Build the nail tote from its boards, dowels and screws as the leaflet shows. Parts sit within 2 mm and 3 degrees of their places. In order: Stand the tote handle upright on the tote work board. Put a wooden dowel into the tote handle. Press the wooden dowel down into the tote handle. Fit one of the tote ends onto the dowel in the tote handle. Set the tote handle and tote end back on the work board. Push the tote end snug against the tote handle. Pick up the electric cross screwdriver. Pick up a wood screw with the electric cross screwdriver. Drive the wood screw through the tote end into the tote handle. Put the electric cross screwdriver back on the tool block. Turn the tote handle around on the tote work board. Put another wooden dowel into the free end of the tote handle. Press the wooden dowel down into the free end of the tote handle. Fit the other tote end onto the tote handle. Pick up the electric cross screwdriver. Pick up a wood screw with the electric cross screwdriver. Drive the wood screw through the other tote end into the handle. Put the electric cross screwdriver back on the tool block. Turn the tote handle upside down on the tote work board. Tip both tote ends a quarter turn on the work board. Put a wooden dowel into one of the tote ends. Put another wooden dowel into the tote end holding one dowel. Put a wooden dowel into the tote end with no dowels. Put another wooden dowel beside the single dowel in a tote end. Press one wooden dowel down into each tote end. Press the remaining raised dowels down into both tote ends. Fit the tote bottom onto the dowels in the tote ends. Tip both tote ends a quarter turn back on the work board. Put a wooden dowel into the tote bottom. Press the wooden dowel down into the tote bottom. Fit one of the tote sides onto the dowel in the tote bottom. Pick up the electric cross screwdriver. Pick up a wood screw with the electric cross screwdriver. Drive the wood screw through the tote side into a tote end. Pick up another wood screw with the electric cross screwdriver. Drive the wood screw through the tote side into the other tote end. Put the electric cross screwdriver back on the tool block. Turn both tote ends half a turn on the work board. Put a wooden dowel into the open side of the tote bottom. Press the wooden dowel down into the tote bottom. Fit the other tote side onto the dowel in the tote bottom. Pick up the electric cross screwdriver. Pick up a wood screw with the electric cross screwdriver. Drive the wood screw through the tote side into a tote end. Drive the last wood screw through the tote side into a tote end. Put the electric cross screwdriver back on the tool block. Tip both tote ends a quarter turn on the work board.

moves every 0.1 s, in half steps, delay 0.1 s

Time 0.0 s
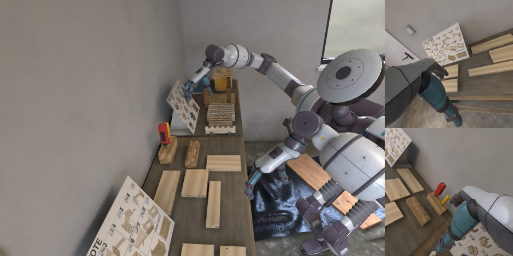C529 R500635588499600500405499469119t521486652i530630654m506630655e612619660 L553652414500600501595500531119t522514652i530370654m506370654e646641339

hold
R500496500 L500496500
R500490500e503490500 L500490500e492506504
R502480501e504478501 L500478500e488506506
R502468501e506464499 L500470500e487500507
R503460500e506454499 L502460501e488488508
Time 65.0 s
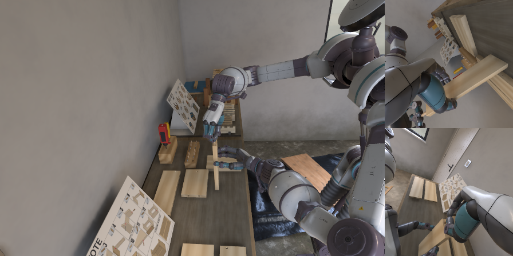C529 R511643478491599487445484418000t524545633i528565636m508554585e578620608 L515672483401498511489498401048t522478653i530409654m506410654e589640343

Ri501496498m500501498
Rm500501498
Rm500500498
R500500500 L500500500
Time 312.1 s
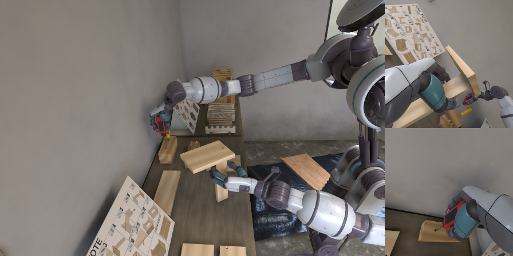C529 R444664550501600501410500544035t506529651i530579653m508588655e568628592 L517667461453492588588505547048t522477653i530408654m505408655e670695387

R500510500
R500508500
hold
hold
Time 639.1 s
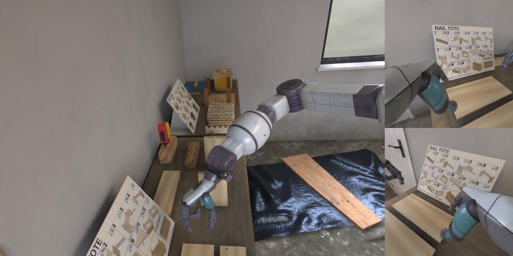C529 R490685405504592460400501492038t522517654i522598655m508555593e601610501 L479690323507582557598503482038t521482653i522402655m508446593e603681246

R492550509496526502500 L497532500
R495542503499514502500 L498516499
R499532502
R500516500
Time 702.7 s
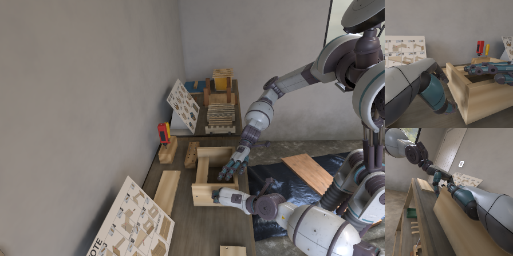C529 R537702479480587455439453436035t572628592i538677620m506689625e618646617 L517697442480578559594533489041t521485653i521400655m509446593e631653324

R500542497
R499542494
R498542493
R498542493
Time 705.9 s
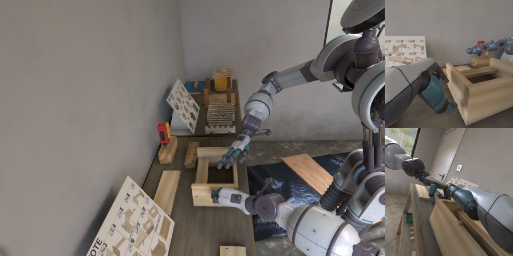C529 R537687479482587454438453437035t572628592i538677620m506689625e616638622 L517696442480578559594533489042t521485653i521399655m509446594e631653324

Lt500524499i506478500m497454556
Lt500522498i507480498m498428546
Lm499437523
Lm500469503
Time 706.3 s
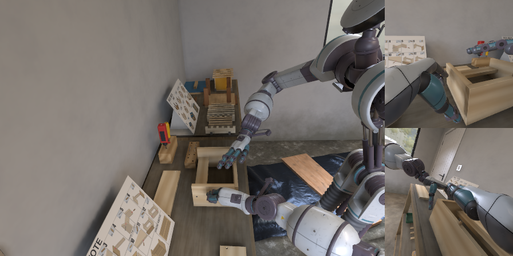C529 R537687479482587454438453437035t572628592i538677620m506689625e616638622 L517697442480578559594533489107t521511653i529374655m506392654e631653324

Lm500488499
Li500497499
hold
hold
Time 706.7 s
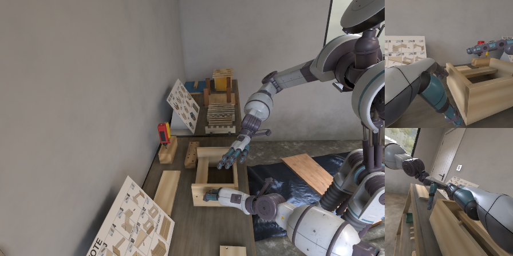C529 R537687479482587454438453437035t572628592i538677620m506689625e616638622 L517697442480578559594533489119t521513652i530372654m506370654e631653324

hold
Le506510505
Le519526515
Le530542527
L499498502e535548533
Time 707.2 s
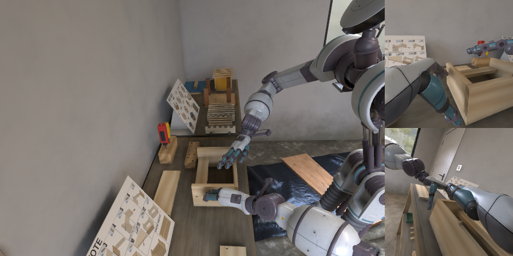C529 R537687479482587454438453437035t572628592i538677620m506689625e616638622 L517697442480578559594533489119t521513652i530370654m506370654e632655325

Le536552539
Le536554542
Le538556546
L499498502e538556551
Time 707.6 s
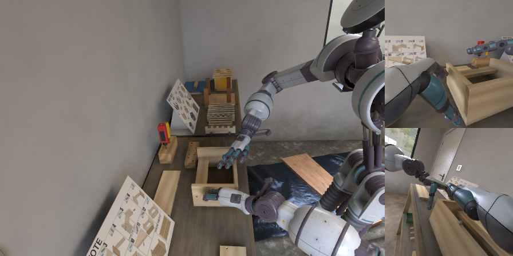C529 R537687479482587454438453437035t572628592i538677620m506689625e616638622 L517697442480578559594532489119t521513652i530370654m506370654e639665332

Le538558559
Le540558565
L500502500e539560573
Le535558574
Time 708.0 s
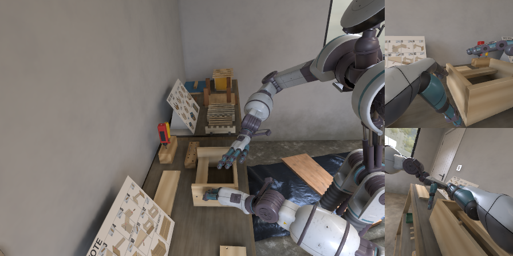C529 R537687479482587454438453437035t572628592i538677620m506689625e616638622 L517697442480578559594532489119t521513652i530370654m506370654e646676343

Le523540554
L500502500499500502500
hold
R500502500
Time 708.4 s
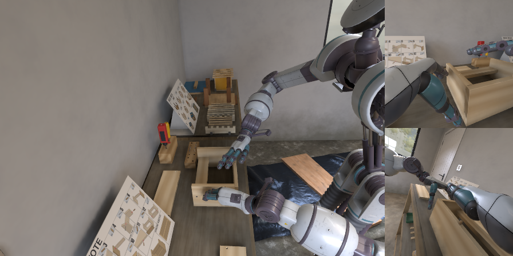C529 R537686479482587454438453437035t572628592i538677620m506689625e616638622 L517696442480578559594533489119t521513652i530370654m506370654e651684353

L500500500
hold
R500494500 L500496497
R500480500 L499490492
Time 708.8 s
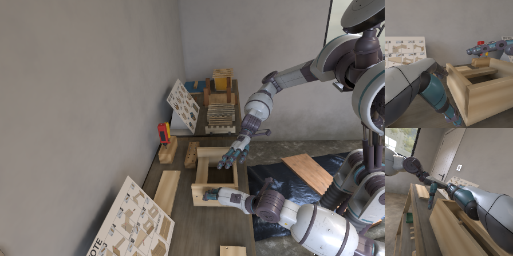C529 R537687479482587454438453437035t572628592i538677620m506689625e616638622 L517697442480578559594533489119t521513652i530370654m506370654e651684353

R500460500 L499480479498500499500
R500436503 L499472460497500497500
R501422511503500500500 L496472438491498495500t500495501i500503501m500503500
R501420531507500498500e489422532 L497482418482498493500i500505501m500505500
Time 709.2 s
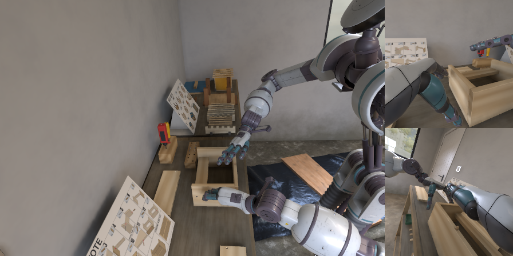C529 R537680480482587454438453437035t572628592i538677620m506689625e615635623 L516693438480579558594532489119t521513652i530370654m506370654e650681349

R502430558511498496500 L499492402476496491500t500496501i500504501m500501500
R502440584516498493500 L500498395475496490500t500493502i500503501m500502501
R502448599519498492500 L500498392473496489500t500499500i500498499m500502500
R503454608520498491500 L498500391472496487500t500501500e495438439
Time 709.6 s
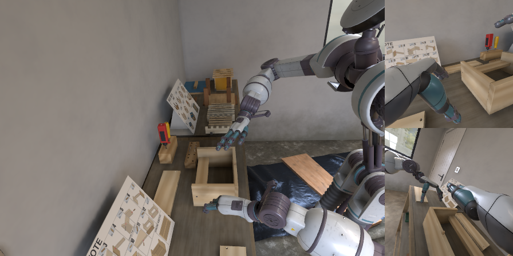C529 R538665490483590460437459434035t572628592i538677620m506689625e616617630 L516691419483587547596525487111t521508653i530379656m506373655e650671337

R503456611520496491500 L498502388472496487500t500503499
R503456611522496489500 L497502389470496489500
R502454609522498489500 L497500389470496489500
R501456611522498489500 L498502391470494489500
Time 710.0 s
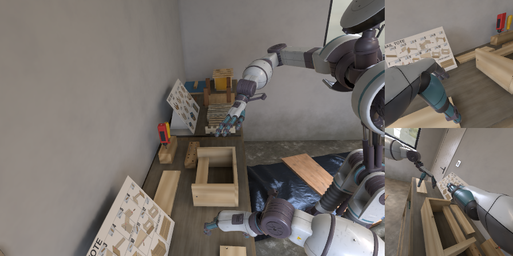C529 R539656512489595472436472428035t572628592i538677620m506689625e627599639 L516691396489595529598515486109t522508653i530381657m506375654e649658325

R501456611522498492500 L498502391472494487500
R502460612522496492500 L500504395472496487500
R502466609522498492500 L498510406475496490500
R502482607522498489500e539476509 L499524428481498492500
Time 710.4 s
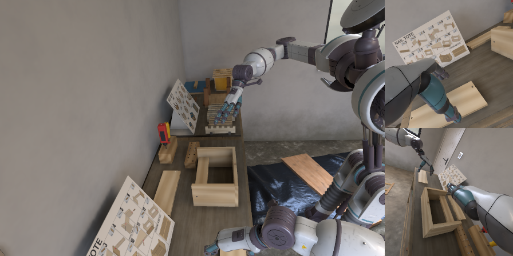C529 R540648535494599486436485424035t572628592i538677620m506689625e639591642 L516692373496599510599505487109t522509653i530381657m506375654e648645316

R500494592519498492500e529482505 L499532453487498494500
R499504571513498493500 L498528478
R501508544509500495500 L499522494
R498502522 L498510499
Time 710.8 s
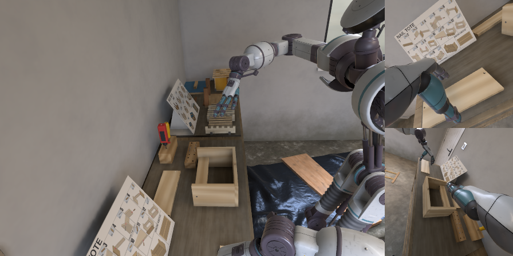C529 R541646553499600498437497422035t572628592i538677620m506689625e646588644 L516697362500600501599500489109t522509653i530381657m506375654e648642314

hold
hold
hold
hold
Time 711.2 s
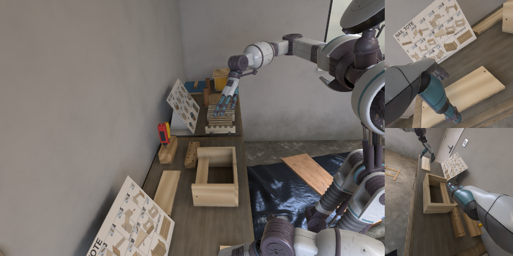C529 R541646556500600500437500423035t572628592i538677620m506689625e647588644 L516698362500600500599500489109t522509653i530381657m506375654e648642315

R500502500
L499498502
L499496502
hold
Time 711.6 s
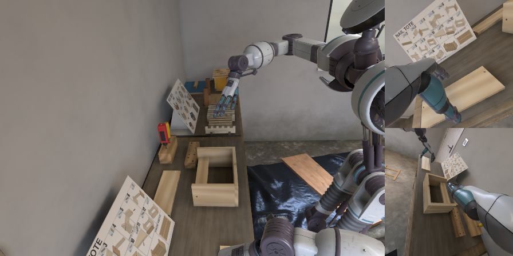C529 R541646556500600500437500423035t572628592i538677620m506689625e646588644 L516698362500600500599500489109t522509653i530381657m506375654e648642315

L500498500
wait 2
L500512497t500499500i500492498m500501500
L499524494i500495498
L501538493t500499500
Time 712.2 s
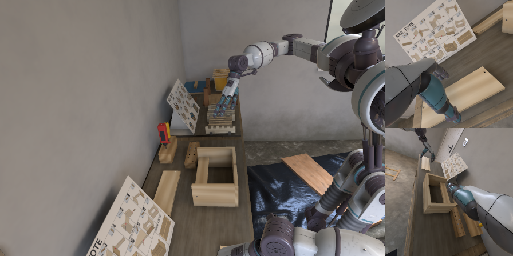C529 R541646556500600500437500423035t572628592i538677620m506689625e647588644 L516698362500600500599500489110t522508653i530380656m506376654e648642315

L499542492i500500499m500501500
L499542494
L500532497
L500524500
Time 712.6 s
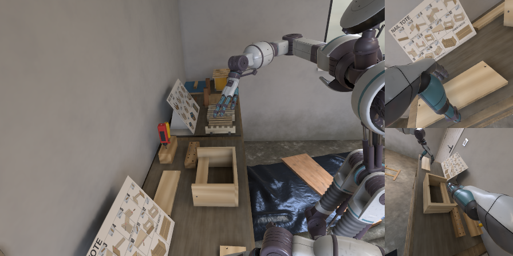C529 R541646556500600500437500423035t572628592i538677620m506689625e646588644 L516706361500600500599500489110t522507653i530377655m506377654e648645316

L500518500
hold
hold
hold
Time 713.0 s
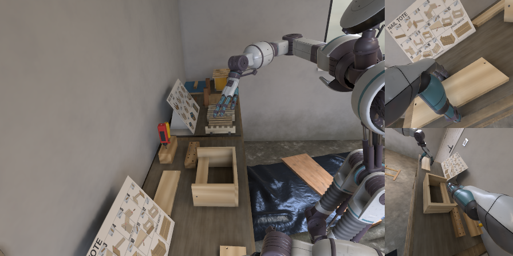C529 R541646556500600500437500423035t572628592i538677620m506689625e647588644 L516710360500600500599500489110t522507653i530377655m506377654e649647317

hold
L500502500
L500504500
hold
L500504500
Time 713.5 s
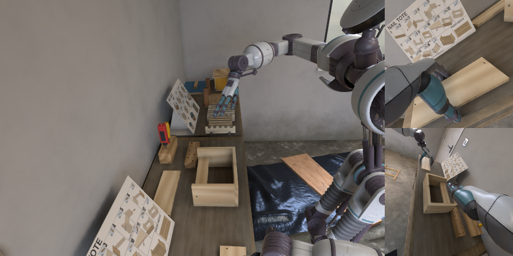C529 R541646556500600500437500423035t572628592i538677620m506689625e647588644 L516710360500600500599500489110t522507653i530377655m506377654e649647317

hold
hold
hold
Lt500496500i500504500m500504500
Lt500494500i500505500m500506500
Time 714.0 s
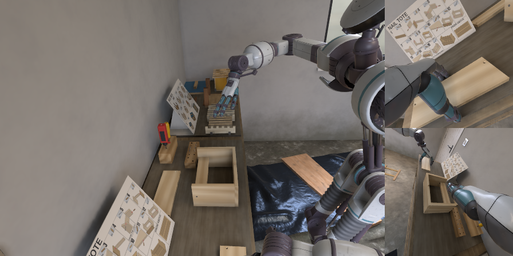C529 R541646556500600500437500423035t572628592i538677620m506689625e646588644 L516710360500600500599500489110t522507653i530377655m506377654e649647318

Li500505500
Lt500495500i500505500m500506501
Lt500494500i500505500m500506501
Li500505500
Lt499500500i500505500m500505500
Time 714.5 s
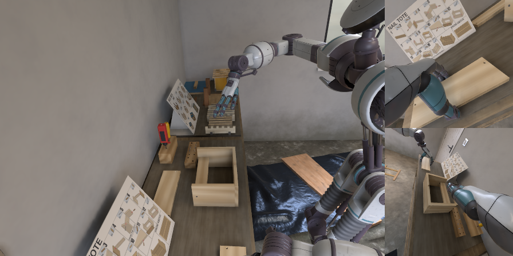C529 R541646556500600500437500423035t572628592i538677620m506689625e646588644 L516710360499600500599501489096t522500653i529385655m506382654e649647318

Li501500500m500505500
Li500499500m500505500
Lm500505500
Lt500499500m500505500
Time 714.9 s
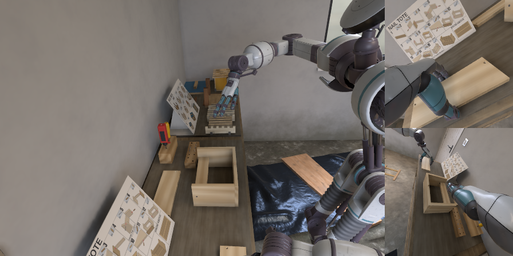C529 R541646556500600500437500423035t572628592i538677620m506689625e646588644 L516710360499600500599501489094t521500653i530386655m506385654e649647318

Li500501500m500501500
Lt501487501i500508501m500504500
Lt501475501i500516501m500508500
Lt501466499i500521500m500512500
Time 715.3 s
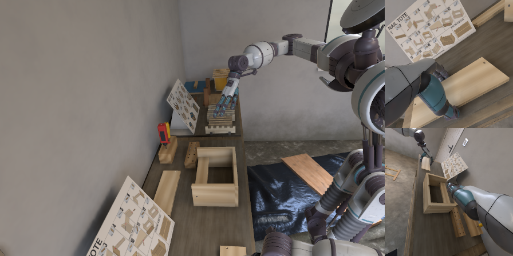C529 R541646556500600500437500423035t572628592i538677620m506689625e646588644 L516710360500600500599500489092t521499653i530386655m506386654e649647318

Lt501468499
Lt501468498i500521499m500512499
hold
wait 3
L500494500
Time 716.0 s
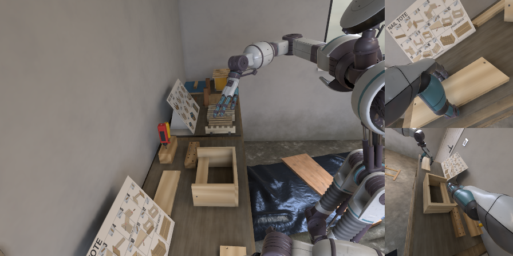C529 R541646556500600500437500423035t572628592i538677620m506689625e646588644 L516710360500600500599500489089t521497653i530388655m506387654e649647318

L502484501
L500468503
L501454511
L500442528
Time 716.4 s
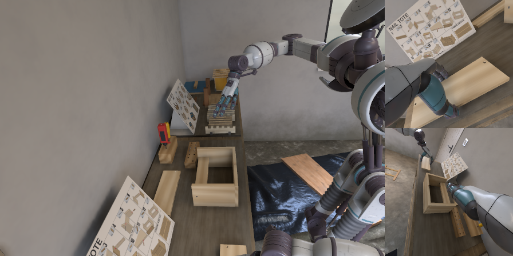C529 R540646556500600500437500423035t572628592i538677620m506689625e646588644 L516708361500600500599500489089t521497653i530388654m506387654e649646317

L501438550
L501438572
L500442590
L501440598
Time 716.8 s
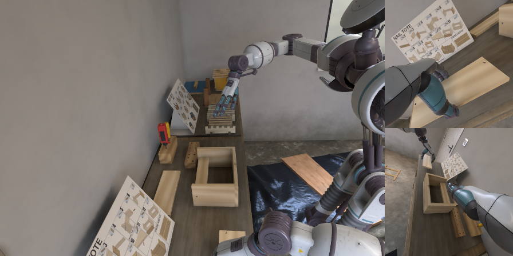C529 R541646556500600500437500423035t572628592i538677620m506689625e646588644 L516696370500600500599500489089t521497653i530388654m506387654e645645316

L501440598
L502440597
L502440597
L502440597500500500500
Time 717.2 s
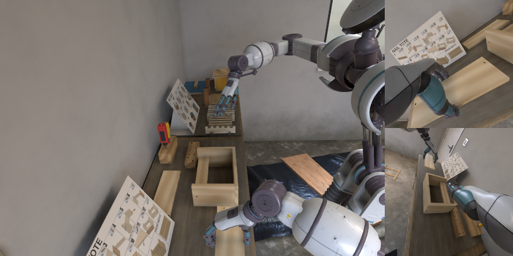C529 R540646556500600500437500423035t572628592i538677620m506689625e646588644 L516685389500600500599500489089t521497653i530388654m506387654e635649320

L501440598
L501440598
L501440598
L501448598
